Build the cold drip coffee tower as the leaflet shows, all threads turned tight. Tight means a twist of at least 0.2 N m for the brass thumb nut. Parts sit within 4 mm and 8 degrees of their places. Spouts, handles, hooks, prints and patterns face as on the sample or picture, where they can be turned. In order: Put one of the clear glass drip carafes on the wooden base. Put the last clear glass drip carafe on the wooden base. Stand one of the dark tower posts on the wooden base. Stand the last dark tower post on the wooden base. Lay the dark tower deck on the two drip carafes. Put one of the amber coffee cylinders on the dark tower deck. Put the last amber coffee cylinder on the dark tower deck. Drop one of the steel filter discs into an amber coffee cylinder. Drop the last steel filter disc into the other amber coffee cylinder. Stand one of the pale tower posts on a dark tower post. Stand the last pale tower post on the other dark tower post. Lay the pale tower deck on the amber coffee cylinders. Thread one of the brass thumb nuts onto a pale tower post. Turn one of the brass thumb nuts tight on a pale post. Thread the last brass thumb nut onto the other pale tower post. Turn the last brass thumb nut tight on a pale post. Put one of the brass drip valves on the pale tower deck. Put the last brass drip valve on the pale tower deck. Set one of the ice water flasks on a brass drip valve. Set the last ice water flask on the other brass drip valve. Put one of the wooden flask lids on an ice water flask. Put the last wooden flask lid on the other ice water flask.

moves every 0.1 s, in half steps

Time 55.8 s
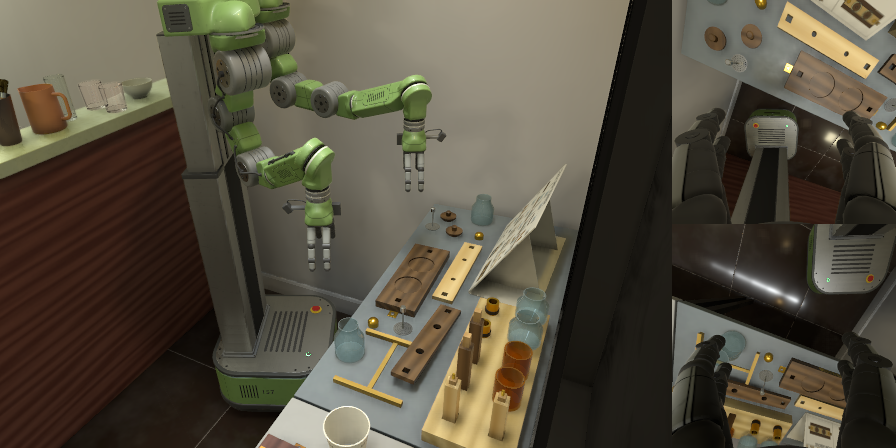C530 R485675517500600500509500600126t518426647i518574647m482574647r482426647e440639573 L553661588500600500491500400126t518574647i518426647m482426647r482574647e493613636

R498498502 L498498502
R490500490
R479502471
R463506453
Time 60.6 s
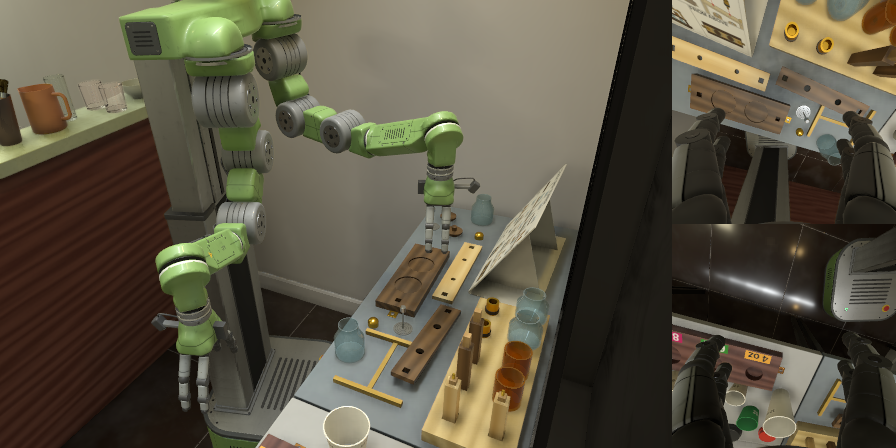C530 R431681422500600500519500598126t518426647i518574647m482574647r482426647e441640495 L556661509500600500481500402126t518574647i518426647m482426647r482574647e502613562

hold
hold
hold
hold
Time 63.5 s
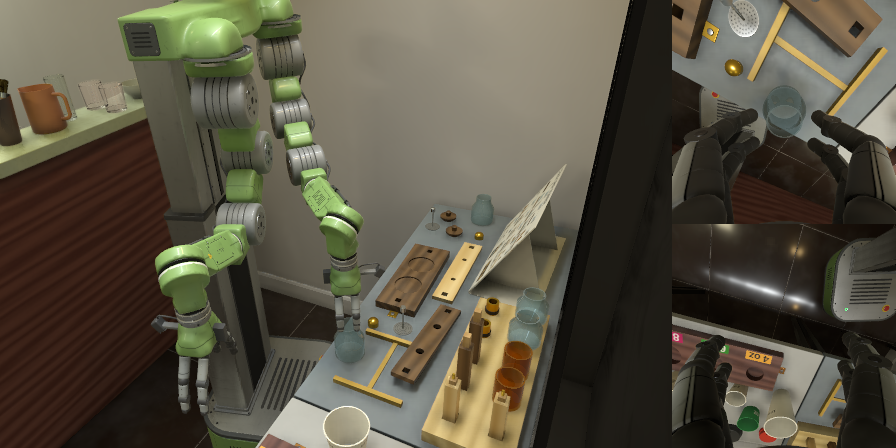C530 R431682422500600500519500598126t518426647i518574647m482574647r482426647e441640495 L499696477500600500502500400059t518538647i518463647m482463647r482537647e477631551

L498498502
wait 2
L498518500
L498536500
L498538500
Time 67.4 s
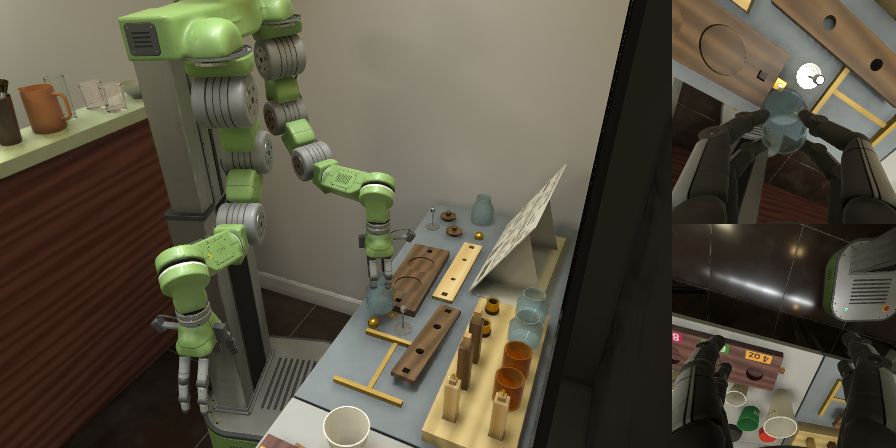C530 R431682422500600500519500598126t518426647i518574647m482574647r482426647e441640495 L522694510500600499502499400030t519522646i518477646m482477646r482523646e479638573

L562492590
L562492592
L560492592
L560492592
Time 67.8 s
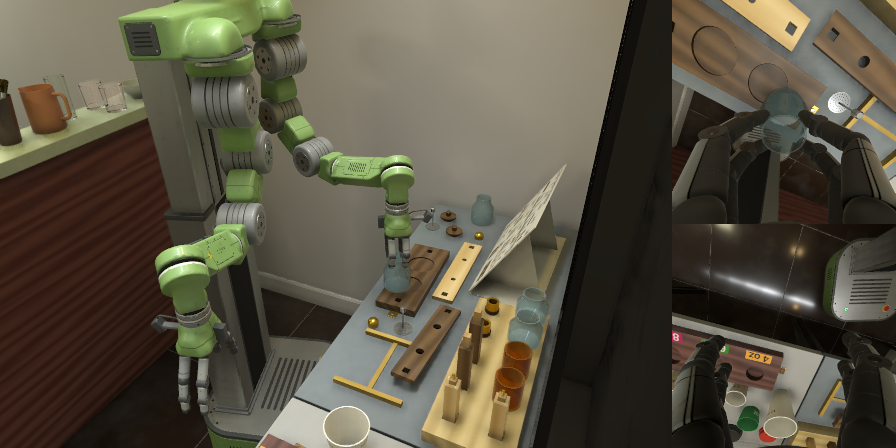C530 R431682422500600500519500598126t518426647i518574647m482574647r482426647e441640495 L535692529500600499502499400030t519522646i518477646m482477646r482523646e480639583

L560490590
L560490590
L560492590
L558492583
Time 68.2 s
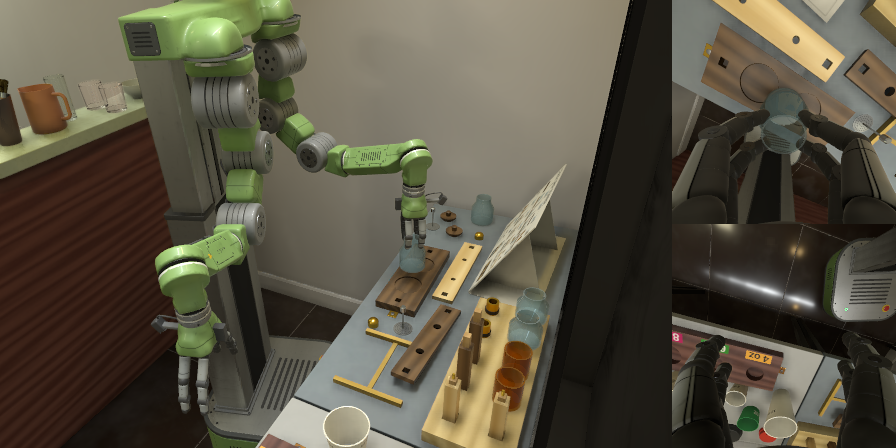C530 R431682422500600500519500598126t518426647i518574647m482574647r482426647e441640495 L547691546500600499502499400030t519522646i518477646m482477646r482523646e483638588

L552496577
L537506555
L521518533
L508522514
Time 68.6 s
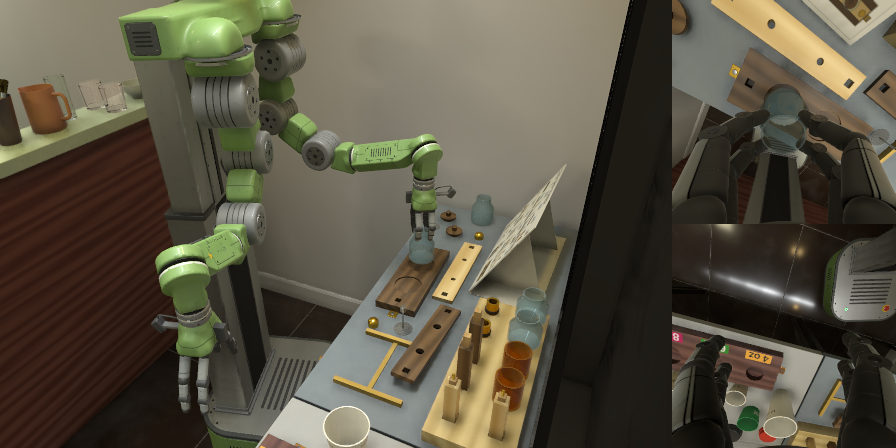C530 R431682422500600500519500598126t518426647i518574647m482574647r482426647e441640495 L556693559500600500502500400030t519522646i518477646m482477646r482523646e486637591

L500520504
L498510500
hold
L498498502
hold
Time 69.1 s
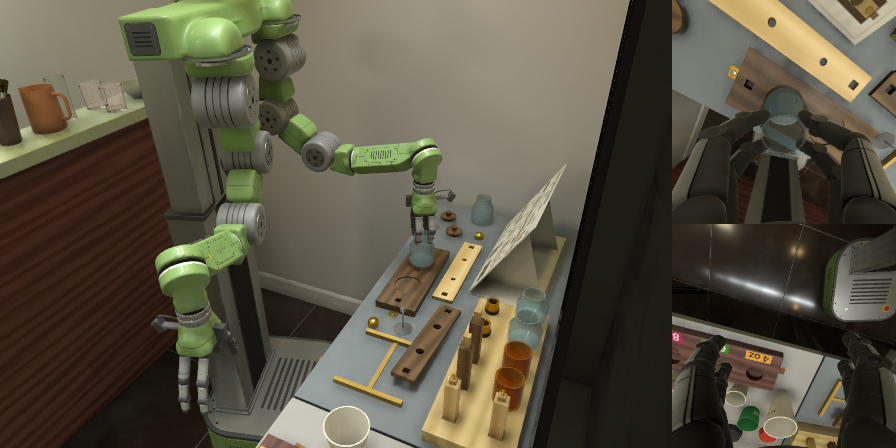C530 R431682422500600500519500598126t518426647i518574647m482574647r482426647e441640495 L556696559500600500502500400030t519522646i518477646m482477646r482523646e486638591

hold
L500502502
L500508502
L498510502
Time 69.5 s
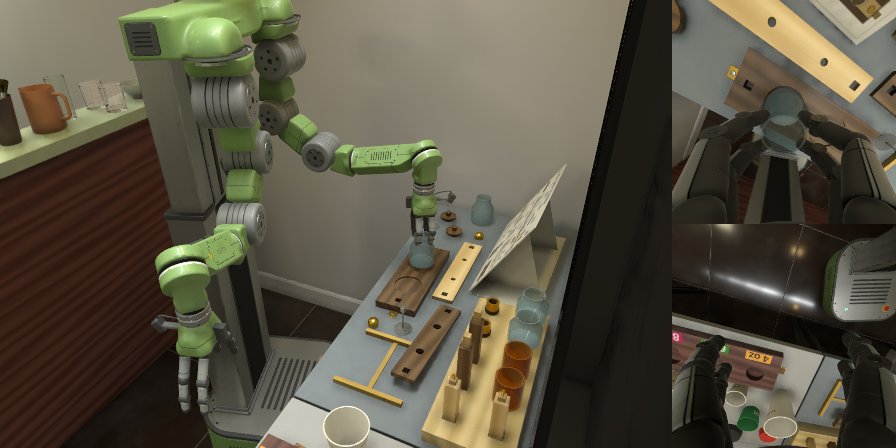C530 R431682422500600500519500598126t518426647i518574647m482574647r482426647e441640495 L556697559500600500502500400030t519522646i518477646m482477646r482523646e486639591

L498510502
L498510502
L498508502
L498508502
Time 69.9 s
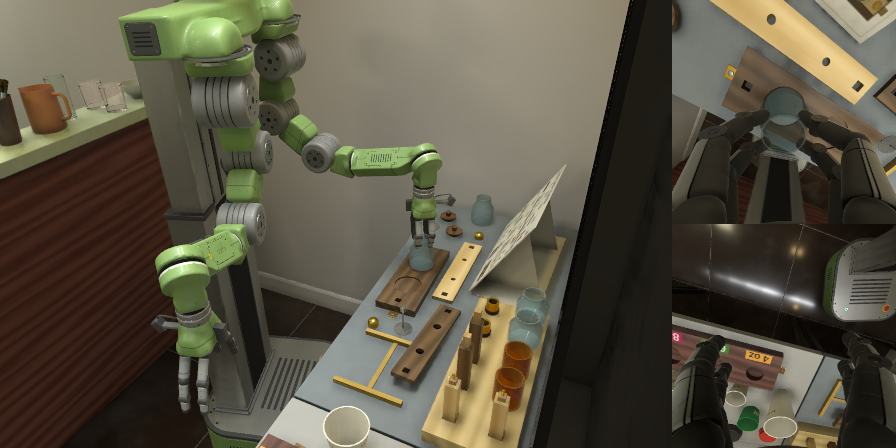C530 R431682422500600500519500598126t518426647i518574647m482574647r482426647e441640495 L556699559500600500502500400030t519522646i518477646m482477646r482523646e486639591

L498508502
L498508502
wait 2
Lt499487496i501520493m501520493r501481494
L498498502t500495499i500508498m500508498r500492498
Lt500501500i500499500m500499500r500501500
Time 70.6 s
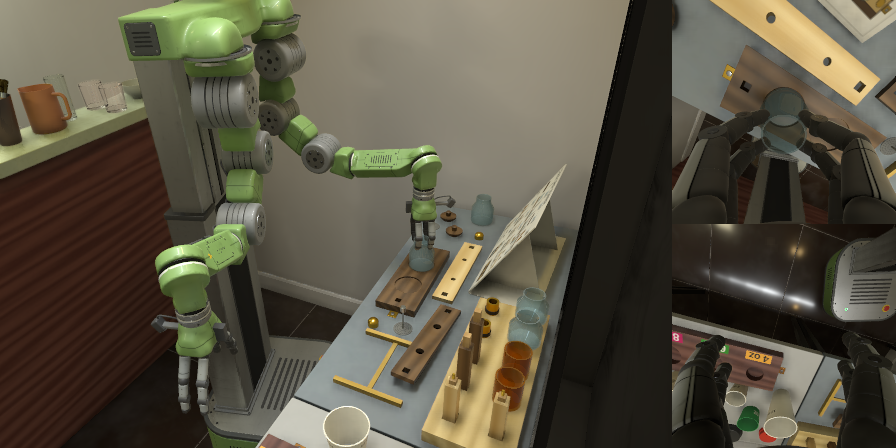C530 R431682422500600500519500598126t518426647i518574647m482574647r482426647e441640495 L556700559500600500502500400031t519523647i518476646m482476646r482524646e486640591

Lt500501500i500499500m500499500r500501500
Lt500501500i500499500m500499500r500501500
Lt500502500i500498500m500498500r500502500
Lt500505500i500495500m500495500r500505500
Lt500510500i500491500m500491500r500510500
Lt499507500r500507500
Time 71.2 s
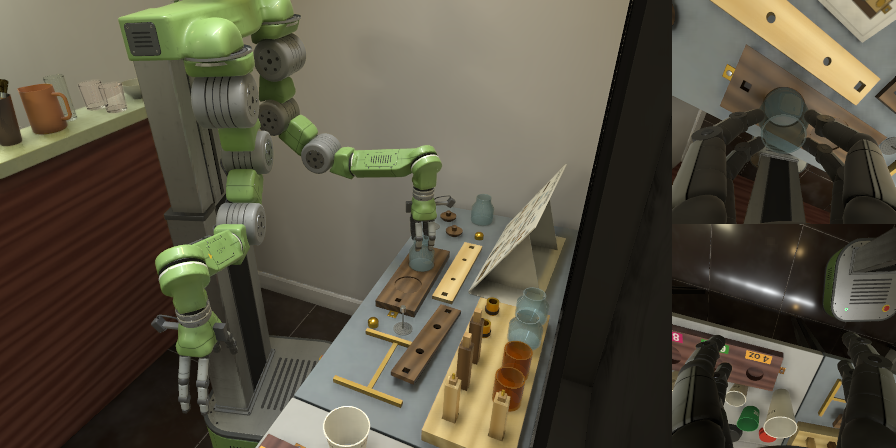C530 R431682422500600500519500598126t518426647i518574647m482574647r482426647e441640495 L556700559500600500502500400047t519532647i518468647m482469647r482531647e486640591

Li500496500m500496500
hold
L498482502t500503500i500497500m500497500r500503500
L498458502
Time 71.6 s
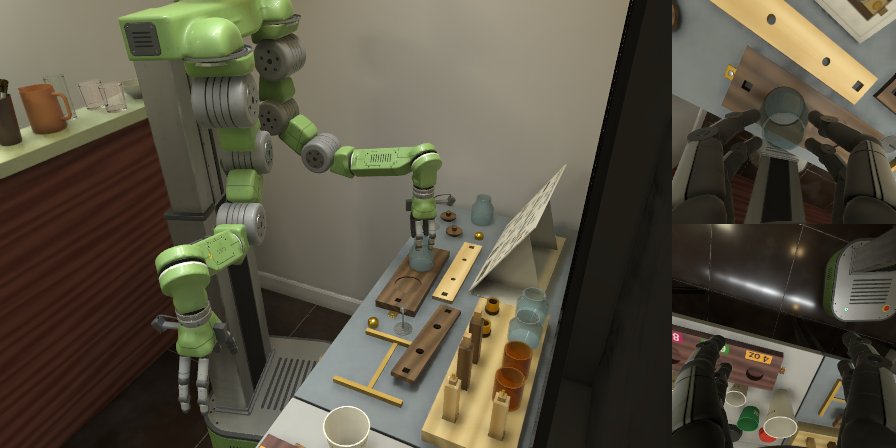C530 R431682422500600500519500598126t518426647i518574647m482574647r482426647e441640495 L556698559500600500502500400054t518535647i518465647m482465647r482535647e485639591

L500452506500496500500r500503500
L502460510500490500500
L504476516500480500500
L507488522500472500500
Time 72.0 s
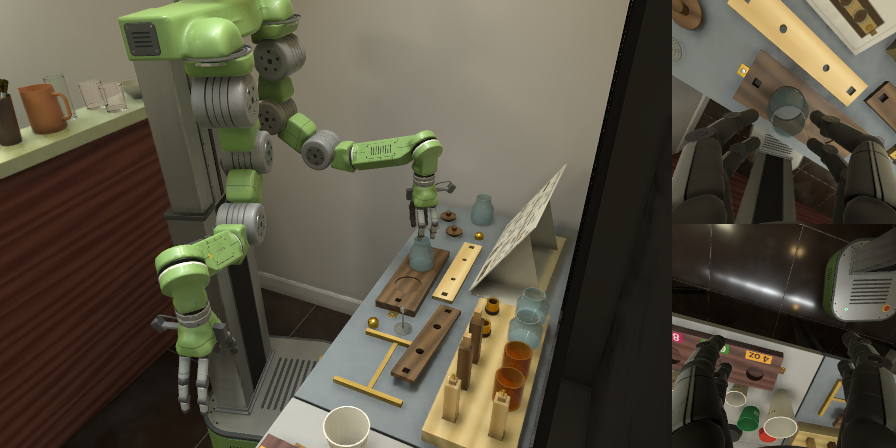C530 R431682422500600500519500598126t518426647i518574647m482574647r482426647e441640495 L557691561501600500513500401057t518536647i518464647m482464647r482536647e486637591

L507498528500466502500
L507500530500462502500
L507500530500462500500
L509498530500462498500
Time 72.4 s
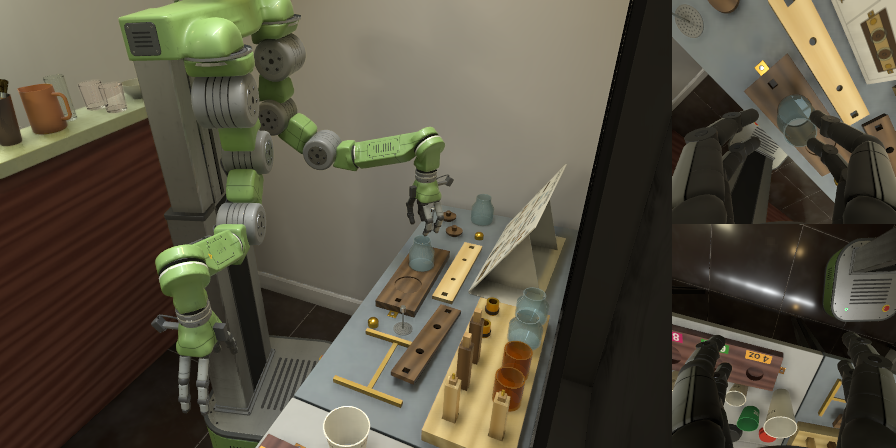C530 R431682422500600500519500598126t518426647i518574647m482574647r482426647e441640495 L559691567500600500540500408057t518536647i518464647m482464647r482536647e486638593

L509500530500462500500
L507500530500462500500
L507500528500462500500
L509500530500462500500
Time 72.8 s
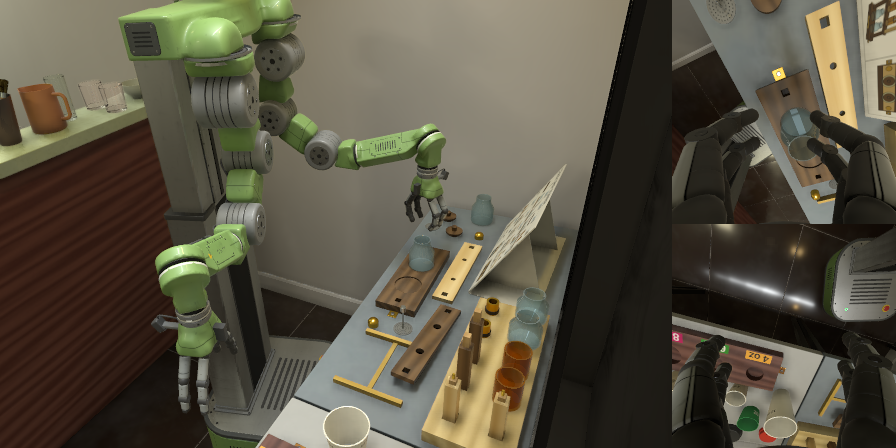C530 R431682422500600500519500598126t518426647i518574647m482574647r482426647e441640495 L561691573500600500565500424057t518536647i518464647m482464647r482537647e487639594

L509500530500462500500
L507502530500462500500
L507500528500462500500
L507500530502462500500
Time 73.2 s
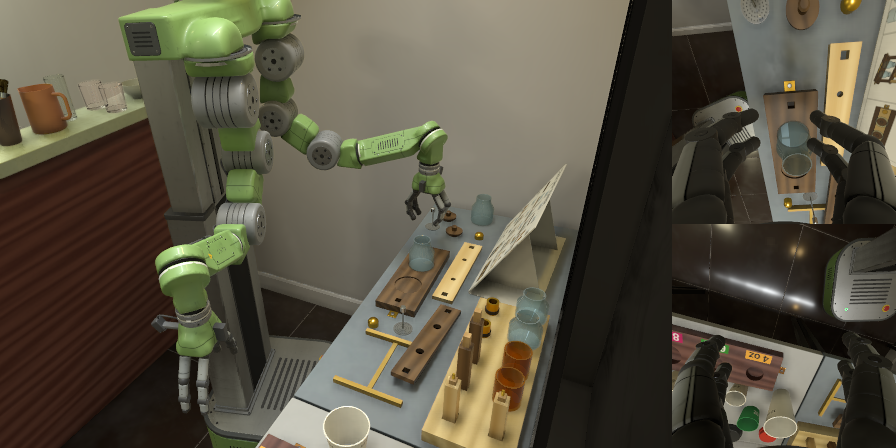C530 R431682422500600500519500598126t518426647i518574647m482574647r482426647e441640495 L563691580500600500584500446057t518536647i518464647m482464647r482537647e488639596

L507500530502462500500
L509500530500462498500
L507500528500462498500
L507500530500462500500
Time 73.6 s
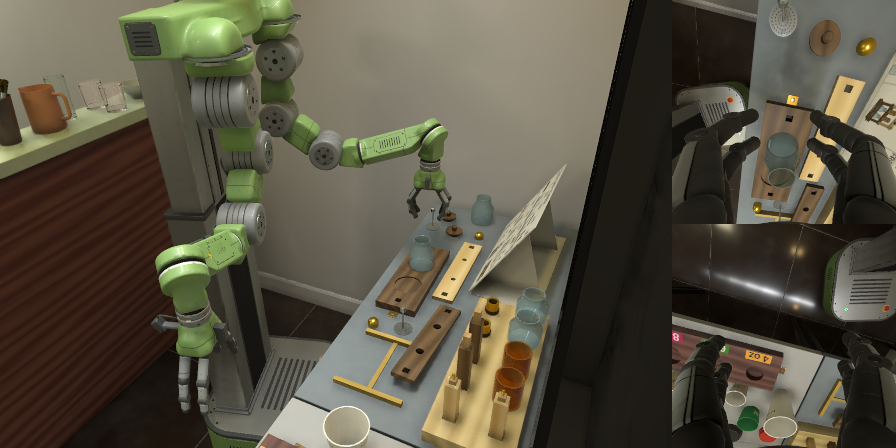C530 R431682422500600500519500598126t518426647i518574647m482574647r482426647e441640495 L565692586500600500596500472057t518536647i518464647m482464647r482537647e489640597

L509500530500462500500
L509502530500462500500
L507502528500462500500
L507500528500462500500
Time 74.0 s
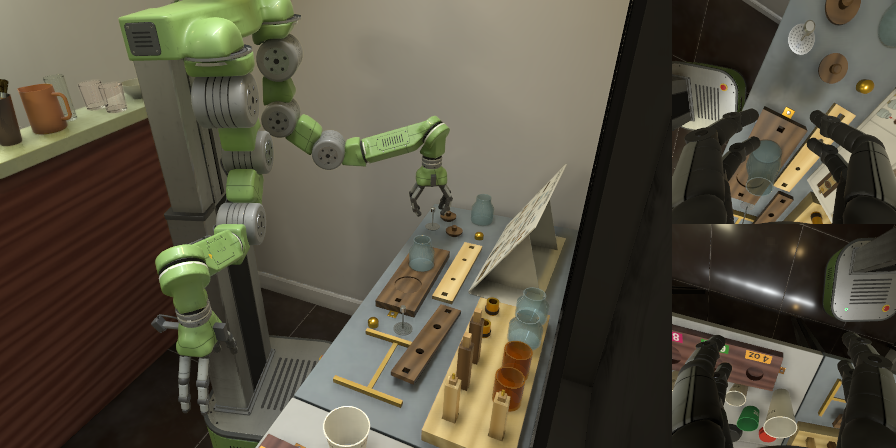C530 R431682422500600500519500598126t518426647i518574647m482574647r482426647e441640495 L567692592500600500600500501057t518536647i518464647m482464647r482537647e491640599

L507498530500462500500
L507500530500464500500
L505500520502474500500
L502500510
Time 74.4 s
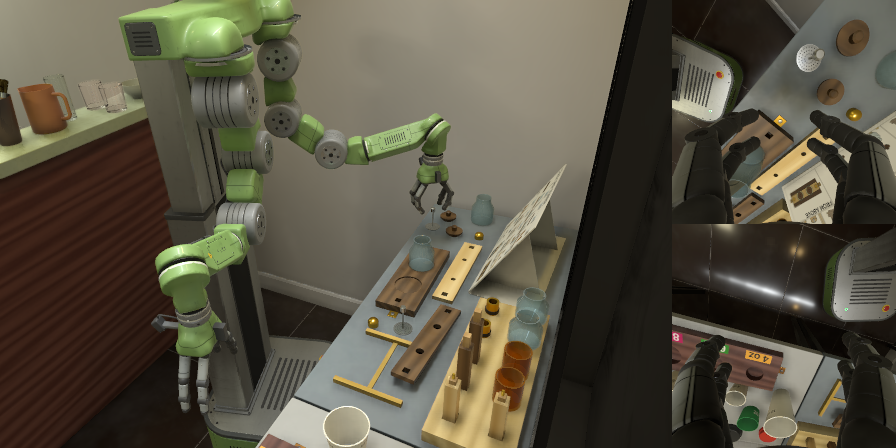C530 R431681422500600500519500598126t518426647i518574647m482574647r482426647e441640495 L569692597500600500597500523057t518536647i518464647m482464647r482537647e493641600

hold
hold
L498498500
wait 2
L498498500
hold
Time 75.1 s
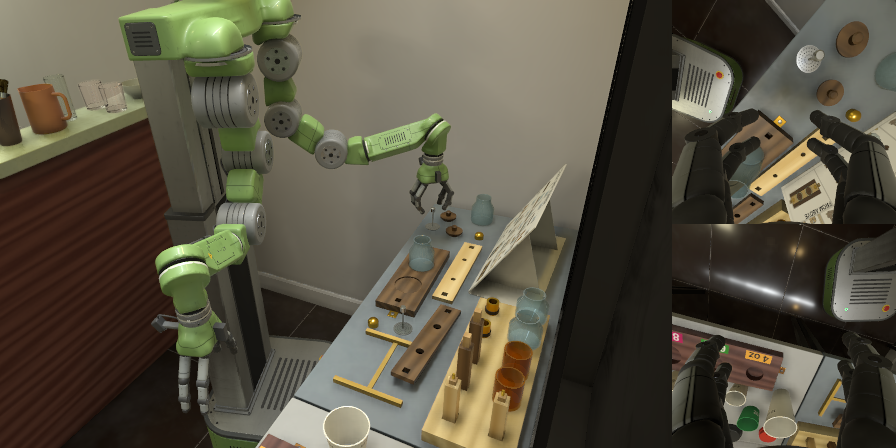C530 R431681422500600500519500598126t518426647i518574647m482574647r482426647e441640495 L569692597500600501597500523057t518536647i518464647m482464647r482537647e493641600

hold
L502500512498484500500
L507500524498468500500
L509500530500462500500
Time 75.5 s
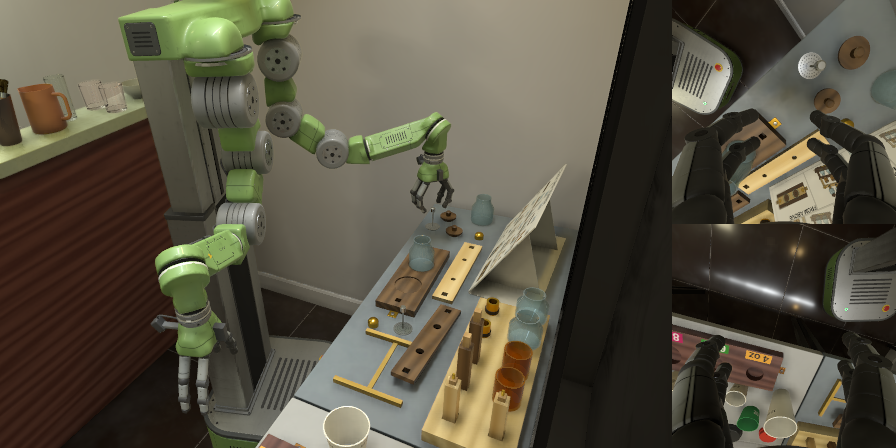C530 R431682422500600500519500598126t518426647i518574647m482574647r482426647e441640495 L570692600500600500593501537057t518536647i518464647m482464647r482537647e493641601

L507500530502460500500
L507500530500460498500
L507500530500462498500
L509500530500462500500
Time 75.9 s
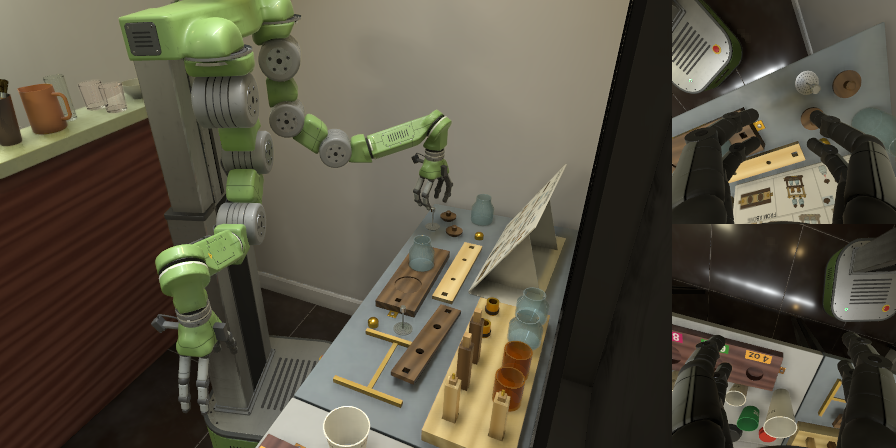C530 R431681422500600500519500598126t518426647i518574647m482574647r482426647e441640495 L572692606500600500578500563057t518536647i518464647m482464647r482537647e495641603

L507502528500462500500
L507500528500462500500
L507500528500462500500
L509500530500462500500
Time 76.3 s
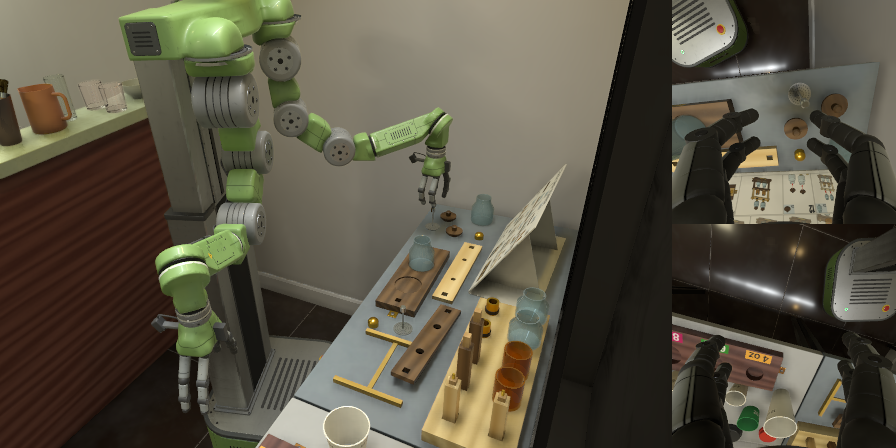C530 R431681422500600500519500598126t518426647i518574647m482574647r482426647e441640495 L574693612500600500557500582057t518536647i518464647m482464647r482537647e498641605

L509500530500462500500
L507500528500462500500
L507500528502462500500
L509500528502464500500
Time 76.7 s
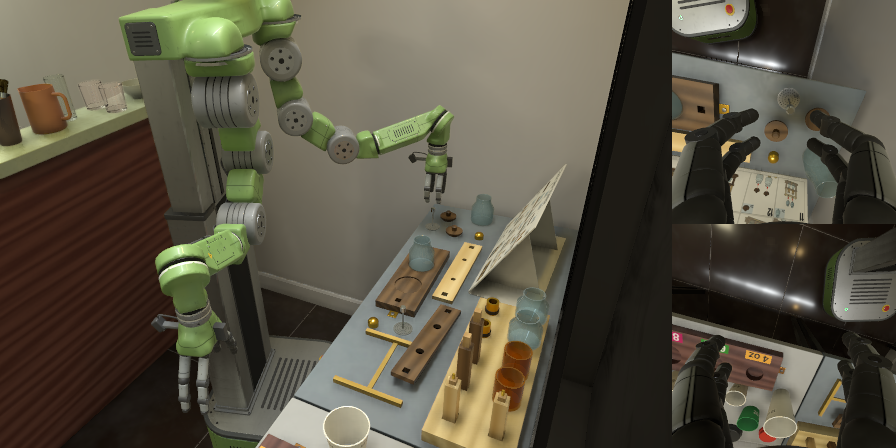C530 R431681422500600500519500598126t518426647i518574647m482574647r482426647e441640495 L576693619499600500531500595057t518536647i518464647m482464647r482537647e500640607

L509500530500464498500
L507500530500462498500
L507500528500462500500
L507500528500462500500
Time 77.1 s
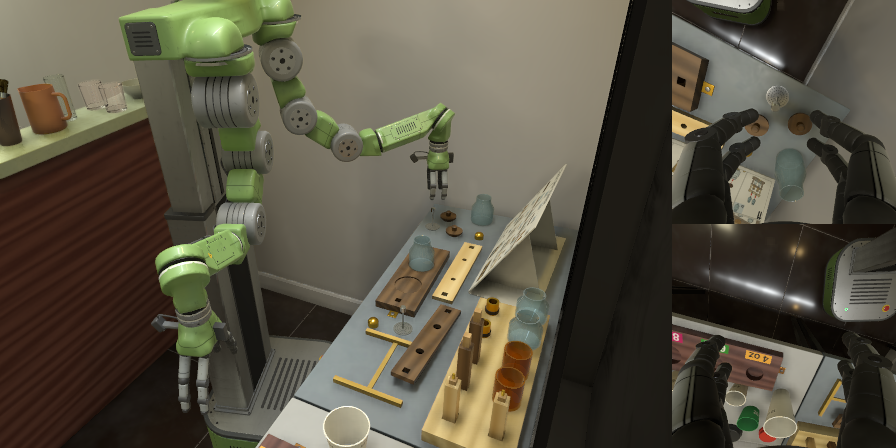C530 R431681422500600500519500598126t518426647i518574647m482574647r482426647e441640495 L578693624500600500506500600057t518536647i518464647m482464647r482537647e503640610

L507500528500462500500
L507500530500462500500
L509500528500462500500
L509500528500462500500
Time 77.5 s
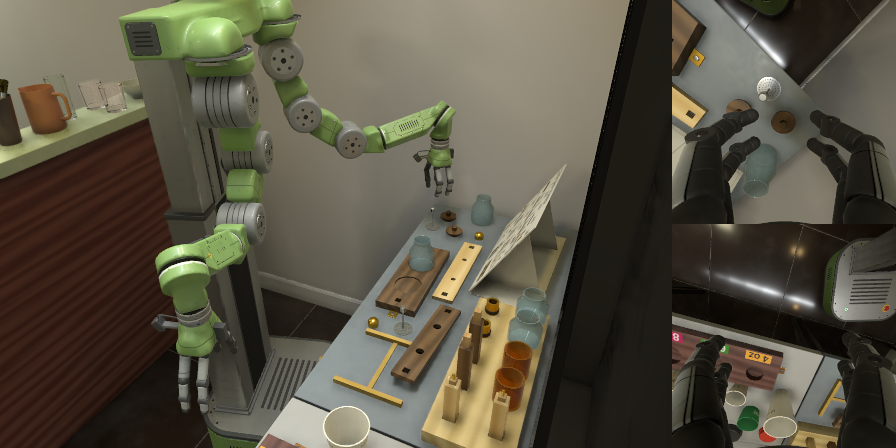C530 R431681422500600500519500598126t518426647i518574647m482574647r482426647e441640495 L580694631499600500474500596057t518536647i518464647m482464647r482537647e506639612

L507500528502462498500
L505500526502466500500
L505498522500472500500
L504500516500480500500
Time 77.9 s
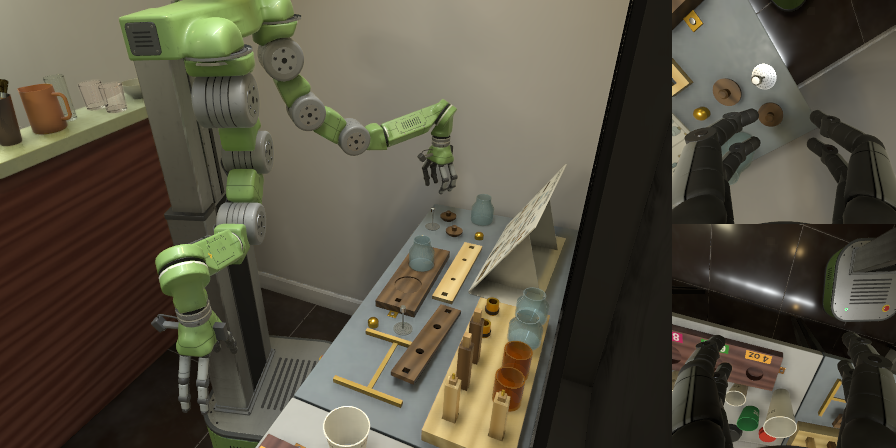C530 R431681422500600500519500598126t518426647i518574647m482574647r482426647e441640495 L582694636499600500451500587057t518536647i518464647m482464647r482537647e508637615

L502498510500488498500
L500498504500494498500
hold
hold
B501500500
